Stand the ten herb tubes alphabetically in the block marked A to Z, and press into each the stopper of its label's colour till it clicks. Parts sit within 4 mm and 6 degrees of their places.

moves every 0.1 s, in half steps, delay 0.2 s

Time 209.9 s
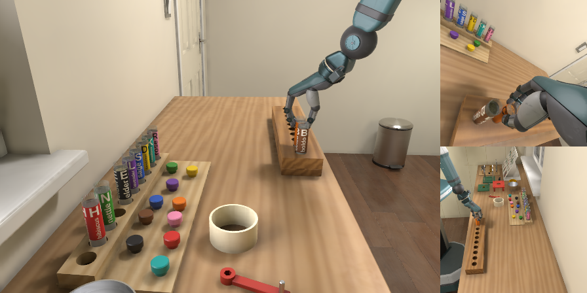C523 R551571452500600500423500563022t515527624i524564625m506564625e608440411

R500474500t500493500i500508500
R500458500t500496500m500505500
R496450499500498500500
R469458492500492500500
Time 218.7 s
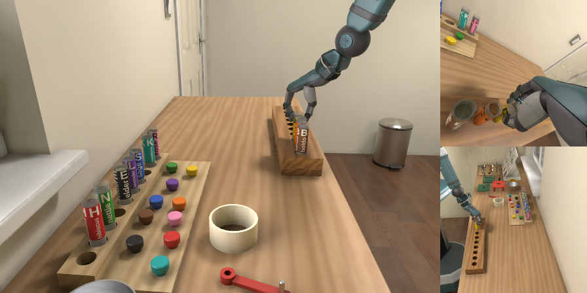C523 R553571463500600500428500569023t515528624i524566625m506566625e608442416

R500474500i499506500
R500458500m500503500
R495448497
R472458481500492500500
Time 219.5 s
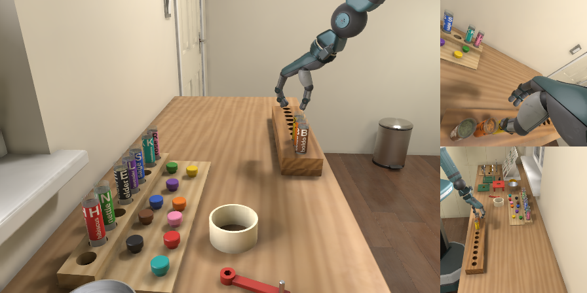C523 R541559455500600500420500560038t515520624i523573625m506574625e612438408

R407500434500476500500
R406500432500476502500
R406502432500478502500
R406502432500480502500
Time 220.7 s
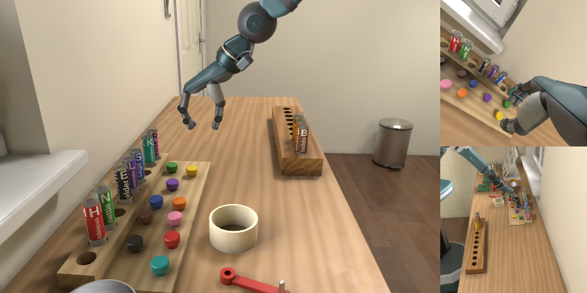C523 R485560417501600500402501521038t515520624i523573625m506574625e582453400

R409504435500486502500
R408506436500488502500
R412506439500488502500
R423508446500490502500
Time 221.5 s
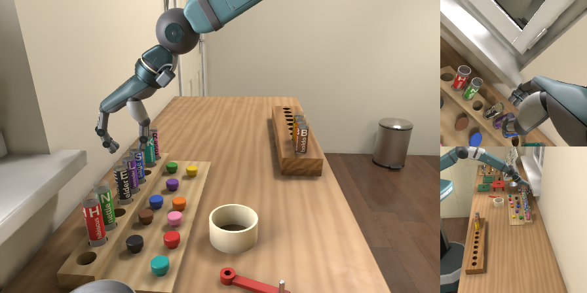C523 R452563394501600500400501505038t515520624i523573625m506574625e562476392

hold
hold
hold
hold
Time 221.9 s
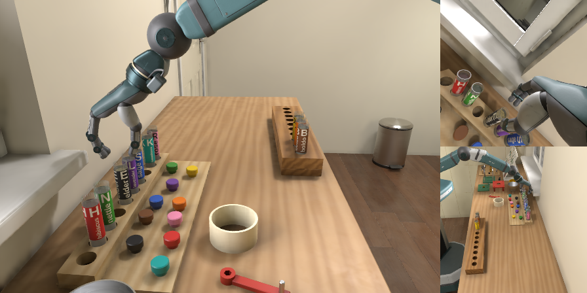C523 R450563393500600500400500505038t515520624i523573625m506574625e561477392

hold
R500514500
R500530502t500504500i500496500m500496500
R500542502
R500542500t500504500m500496500
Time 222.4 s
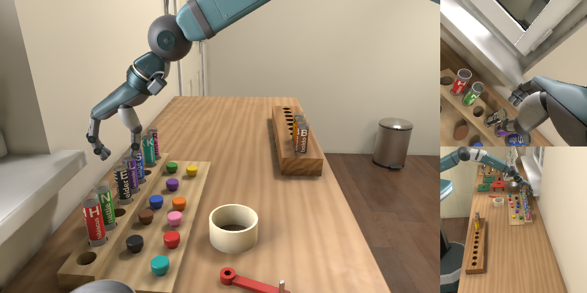C523 R450568393500600500400500505034t515522624i523571625m506571625e560479392

R500530500t500503500i500496500m500496500
R500520500t500503500m500496500
Rt500503500i500496500m500496500
R500502500t500503500i500496500m500496500
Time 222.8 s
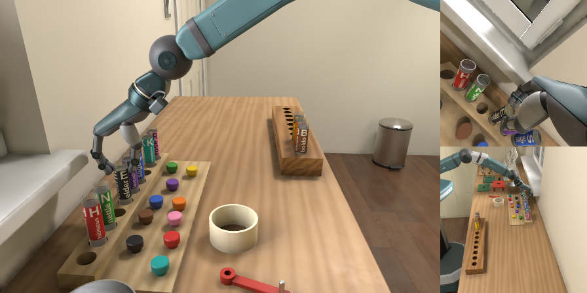C523 R450573393500600500400500505026t515525624i523567625m506567625e559482392

Rt500503500i500496500m500496500
Rt500499500i500501500m500496500
Rt500503500i500499500m500499500
Rt501511498i499496499m500497499
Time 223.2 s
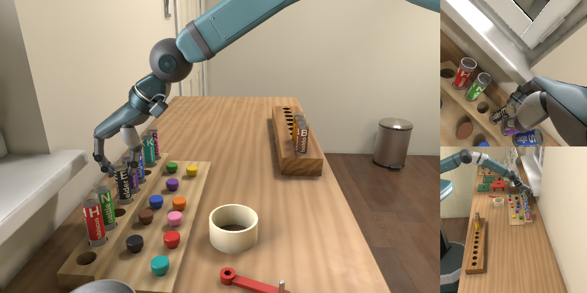C523 R450574393500600500400500505023t515526624i524565625m506563625e559482392

Rt501515496i499493498m500496497
R500500498t501511497i499495499m500496498
Rt501511497i499494499m500494498
Ri499494498
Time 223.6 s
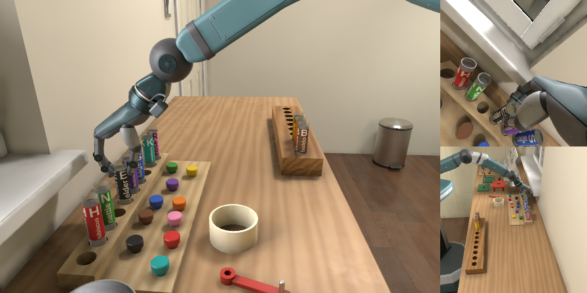C523 R450574393500600500400500505020t515529624i523564625m506563625e559482392

hold
hold
R502486500
R502470500
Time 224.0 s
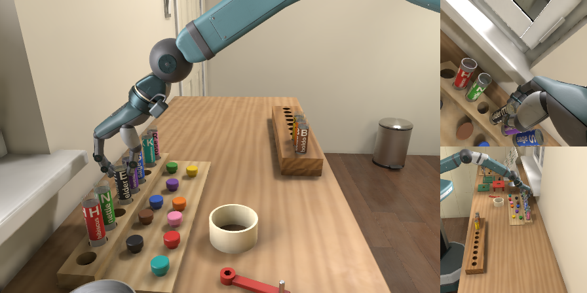C523 R450574393500600500400500505020t515529624i523564625m507563625e559482392

R500450500
R506442501
R534448514500502500500
R567466529500504500500
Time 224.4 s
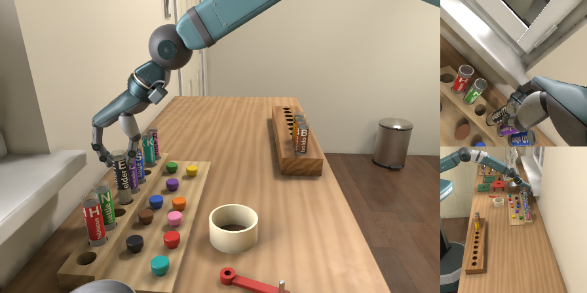C523 R451563393500600500400500505020t515529624i523564625m507563625e561477391

R588478544500508500500
R597486557500510498500t501513496i499493498m499494497
R595492566500512498500t501515496i499492498m499493497
R591496574500516498500t501517495i499491498m499492497
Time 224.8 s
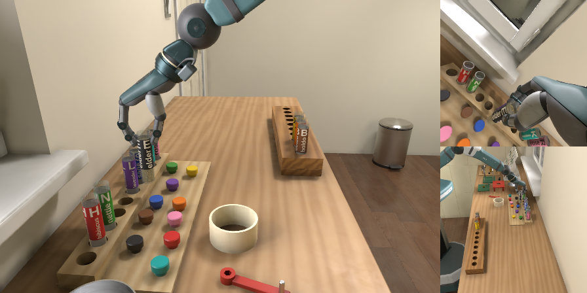C523 R467559401499600500400499510019t515529624i523564625m506563625e572461394

R590498580499518498500
R587498583500518498500t501518494i499490497m500491496
R584498584500518498500m500491497
R584498586500520498500
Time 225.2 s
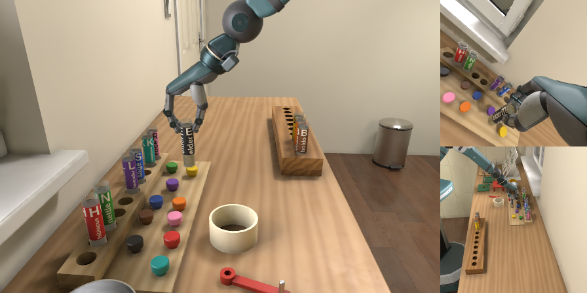C523 R486558417499600500402499522019t515529624i524564625m506562625e583452400

R582498588500520498500
R581500590500520498500
R583500590500522498500
R583500590500524500500
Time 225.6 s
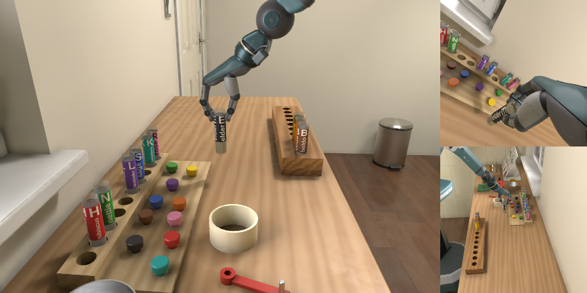C523 R505558437500600500407500538018t515529624i524564625m506562625e593446405

R583500588500524500500
R586500587500524498500
R588502585500524498500
R591502582500524498500
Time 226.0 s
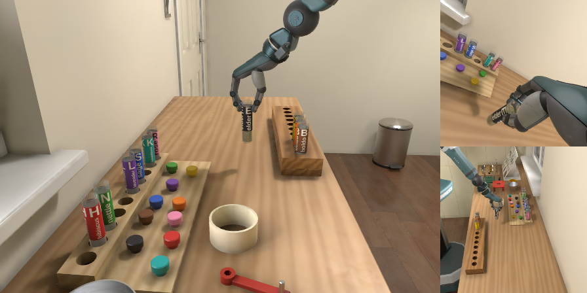C523 R521558452500600500414500552018t515529624i524564625m506562625e601443409

R595504577500524498500
R598504571500524500500
R593506560500522500500
R581506547500520500500
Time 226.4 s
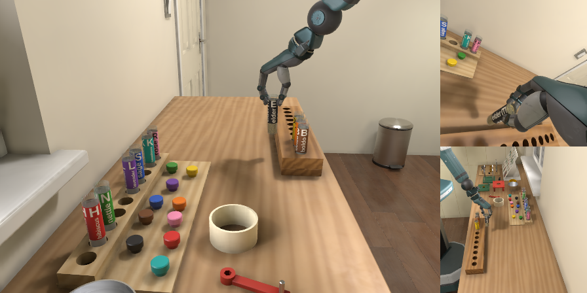C523 R542559469500600500427500568018t515529624i524564625m506562625e608441412

R560508531500514498500
R540510520500508498500
R522506512
hold
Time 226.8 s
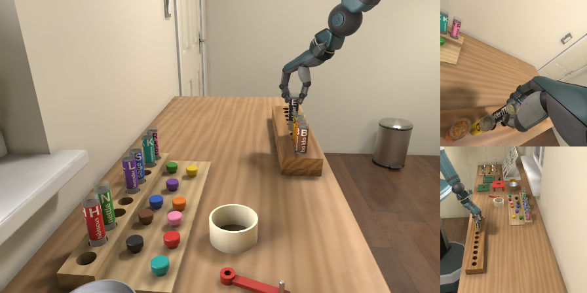C523 R553561474500600500433500574018t515529624i524564625m506562625e612440414

hold
hold
R499508504
R499518506
R499528504
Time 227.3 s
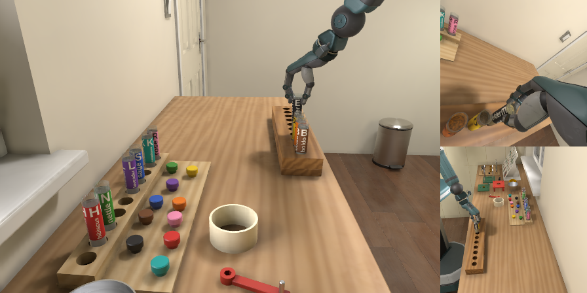C523 R553561475500600500433500574018t515529624i524564625m506562625e612440415

R500532500
R502534499
R503532497
R503522497
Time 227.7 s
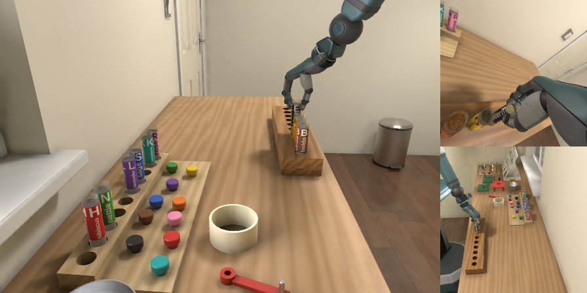C523 R553567475501600500433501574018t515529624i524564625m506562625e609443419

R502510499
hold
hold
hold
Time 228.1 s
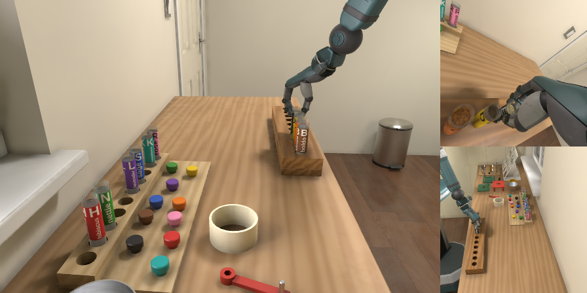C523 R554571475500600500433500574018t515529624i524563625m506562625e607444420

R500502500t501509498i499495499m500495498
Rt500501500i500499500m500499500
R500500500500500500500t500498500i500502500m500502500
R500498500t500496500i500504500m500504500
R500488500t500492500i500509500m500511500
R500474500i500508500m500510500
R500458500t500496500m500506500
R497450497t500499500
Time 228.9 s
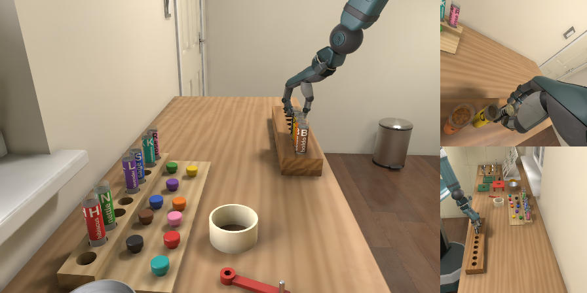C523 R553568475500600500433500574036t515521624i524572625m506572625e609443419

R475458475500492500500
R451472449500484500500
R431486428500476500500
R423494419500474500500
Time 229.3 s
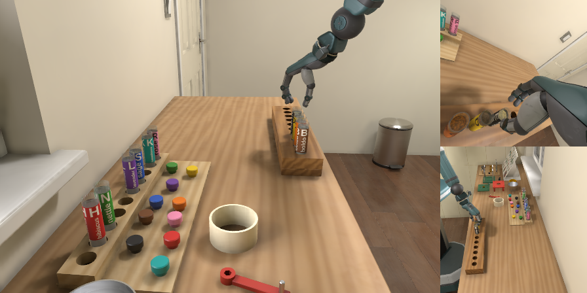C523 R550560471500600500430500571038t515520624i524574625m506574625e612439412

R420498415500474500500
R417500412500474500500
R417500410500474500500
R415500409500474500500
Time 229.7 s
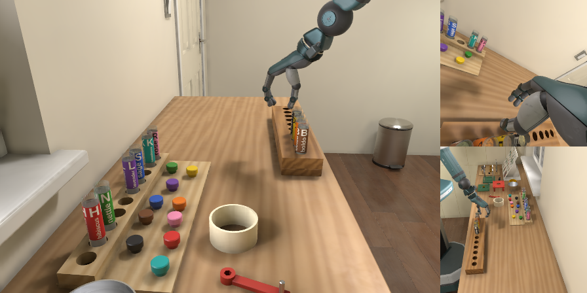C523 R535559455500600500418500557038t515520624i524574625m506574625e607440408

R415502409498474500500
R415502409500476502500
R417502410500476502500
R417502410500478502500
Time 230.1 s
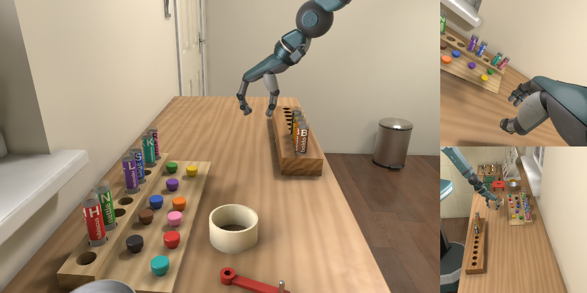C523 R518559437501600500408501540038t515520624i524574625m506574625e599442404

R419502410498478501500
R419504410500478500500
R419502410500480502500
R419502410500482502500
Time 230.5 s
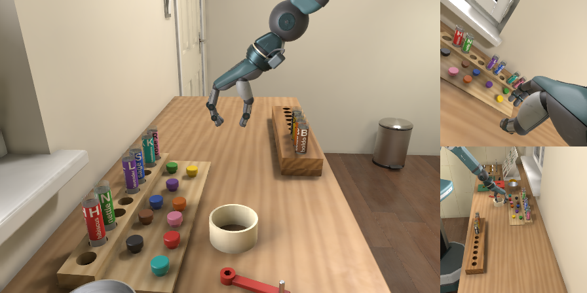C523 R499559417501600500403501522038t515520624i524574625m506574625e590446399

R419504410500482502500
R419504410500482500500
R419504410500484500500
R420504413500484502500
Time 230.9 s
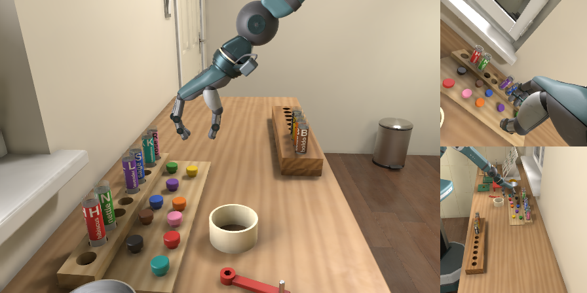C523 R482560399501600500400501509038t515520624i524574625m506574625e580453393

R420504413500486502500
R420504413500486502500
R420504413500486502500
R424506416500488502500
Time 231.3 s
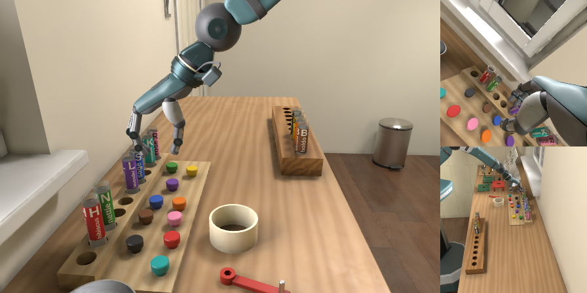C523 R467560383501600500400501499038t515520624i524574625m506574625e570464387

R432508426500490502500
R443508439500492502500
R459510457500494502500
R474510473
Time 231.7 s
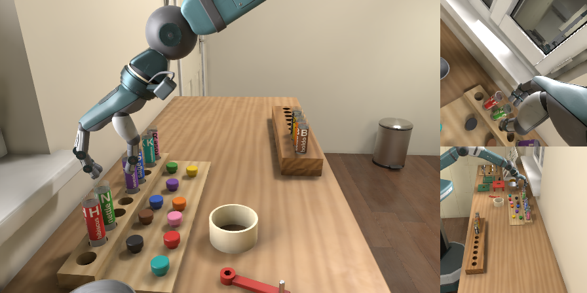C523 R451562365501600500401501490038t515520624i524574625m506574625e561478380

R487506485
hold
hold
hold
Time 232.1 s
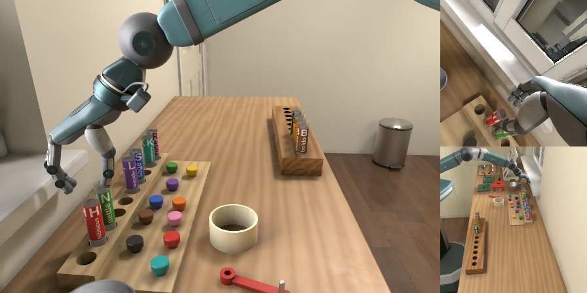C523 R447563361500600500401500488038t515520624i524574625m506574625e559483379

R501516502
R501532502t500505500i500495500m501495500
R500542500
R500540500t500505500i500495500m500495500
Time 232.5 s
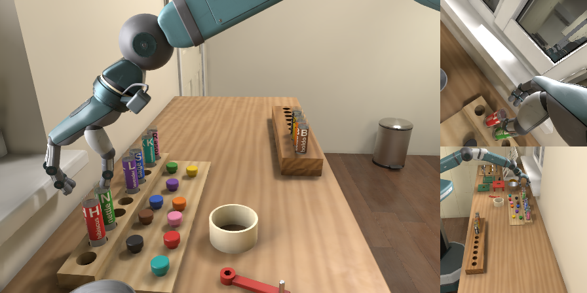C523 R447567361500600500401500488036t515521624i524573625m506572625e558484379

R500530500t500504500i500495500m500495500
R500520500t500504500i500495500m500495500
R500508500t500504500i500495500m500495500
Rt500504500i500495500m500495500
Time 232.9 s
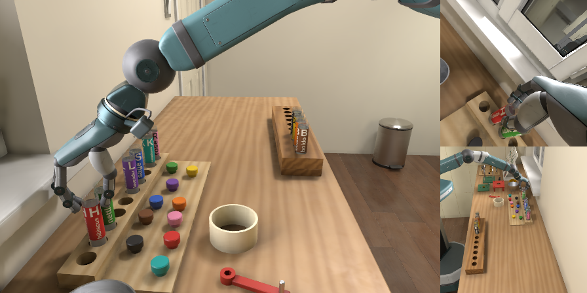C523 R447573361500600500401500488024t515527624i524566625m507566625e557488378

Rt500501500i499499500m500499500
Rt501508498i499497499m500497498
R500500500t502516495i499494497m499494496
R500488500t502520494i499491497m499491496
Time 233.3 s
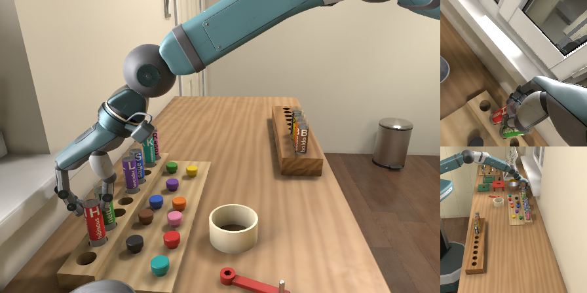C523 R447574361500600500401500488021t515527625i524564626m507564626e557488378

R500470500
R502450500i498490497m500491497
R506440501
R527444509
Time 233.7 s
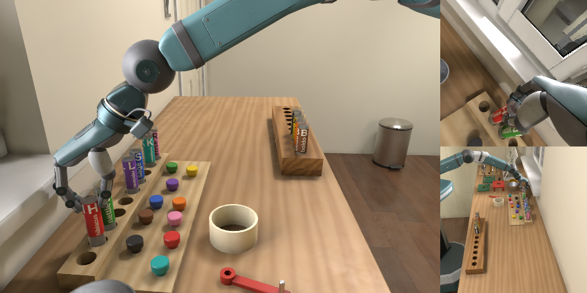C523 R447570361500600500401500488019t515529624i524563625m506563625e558485378

R553458521
R574472541500504500500
R586486560500508498500
R584494576499512498500
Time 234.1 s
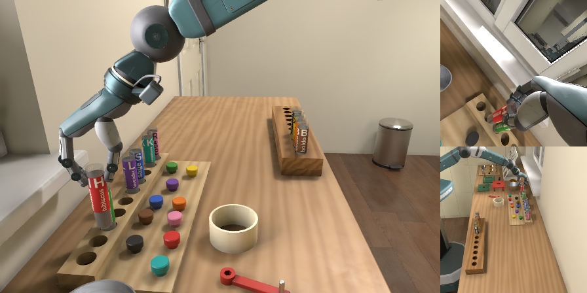C523 R457559366499600500401499489019t515529624i524563625m506563625e566470381

R578498587499514498500
R571500596500516498500
R568500599500516498500
R566500601500518498500
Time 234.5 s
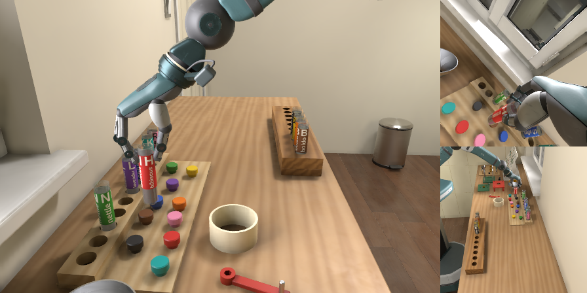C523 R472558380499600500400499498019t515529624i524563625m506563625e576457388

R566500601500520498500
R566500601500520498500
R566500602500520498500
R566500602500520500500
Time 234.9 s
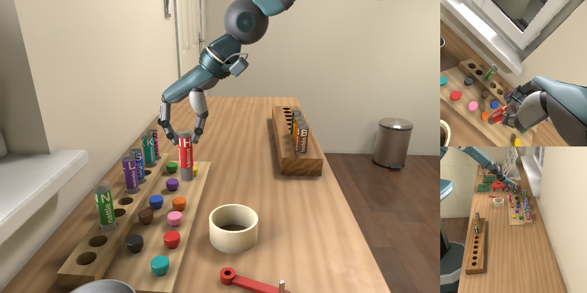C523 R486558401500600500401500512019t515529624i524563625m506563625e585450395

R566500601500522500500
R566500602500522498500t500518494
R566500602500522498500
R568500603500524498500
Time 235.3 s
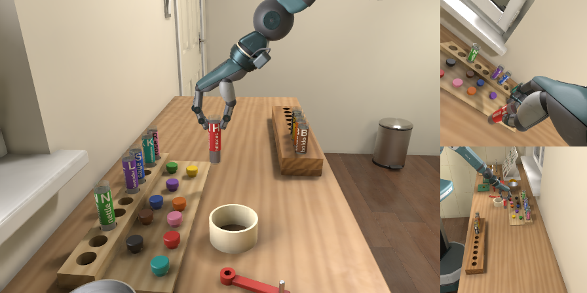C523 R500558421500600499404500527019t515529624i524563625m506563625e592445401

R569500603500524500500
R568500603502524500500
R568500603500524498500
R568500603500524498500
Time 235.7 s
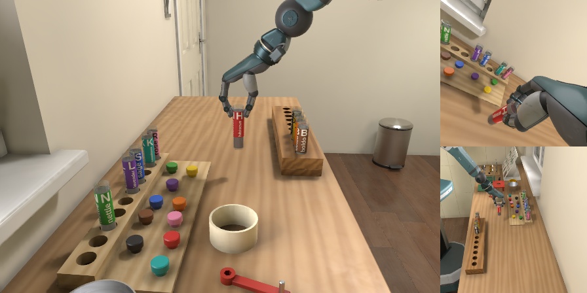C523 R514558442500600500410500543019t514529624i524563625m506563625e599443407

R569500603500526500500
R572500602500526500500
R574500600500526498500
R580502596502524499500
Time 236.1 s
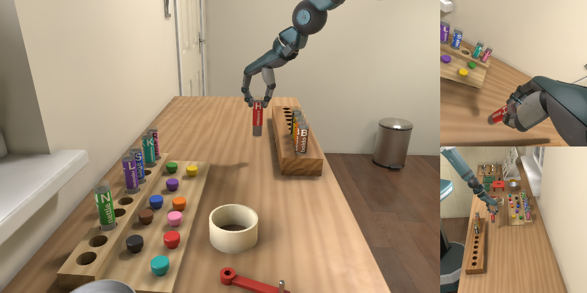C523 R527558462500600499420500559019t514529624i524563625m506563625e604443413

R586504587502524500500
R585504566500522500500
R579506548500518498500t502518494
R558510531500512498500
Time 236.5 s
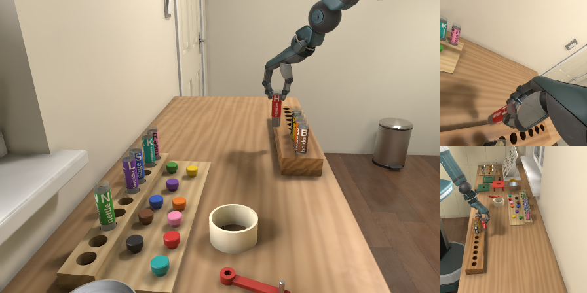C523 R545559481500600499433500574019t514529624i524563625m506563625e609442418

R537514515500508500500
R518510509
R507504504
hold
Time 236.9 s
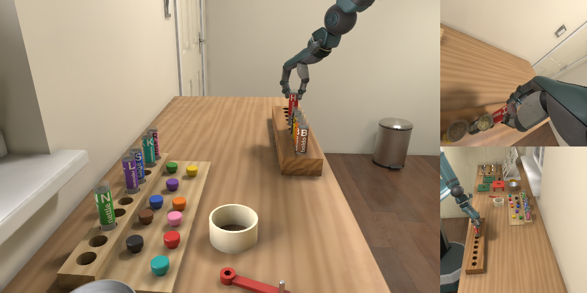C523 R554561485500600500438500578019t514529624i524563625m506563625e611442419

hold
R501508502
R500516502500500500500
R500526500
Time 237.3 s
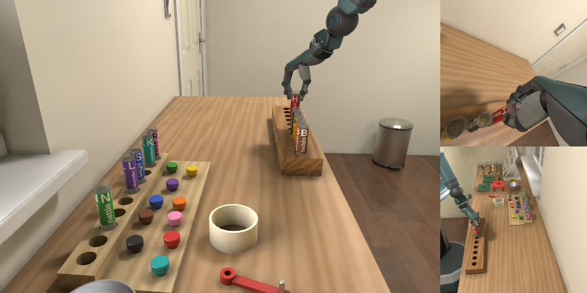C523 R554561486500600500438500578019t514529624i524563625m506563625e611442420

R500532500
R500534498
R500532498
R500522498
